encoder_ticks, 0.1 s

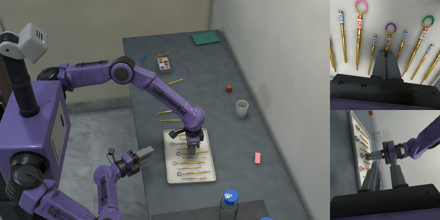R joints 65 28 68 117 -67 78 -3, 450 76 100, 82 57 0, 0 0 100, 25. L joints 108 0 19 57 -6 -63 41, 627 150 17, 0 0 -100, -6 100 0, 6. Torso joints 724. Camera 491 -1011 1364, 1 73 -69, 100 -2 0
2791,2362,2816,3383,1288,2939,2014,25,3273,2048,2266,2697,1982,1329,2509,6,724

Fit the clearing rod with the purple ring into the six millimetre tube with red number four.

2791,2362,2816,3383,1288,2939,2014,25,3277,2047,2264,2706,1978,1338,2510,17,724
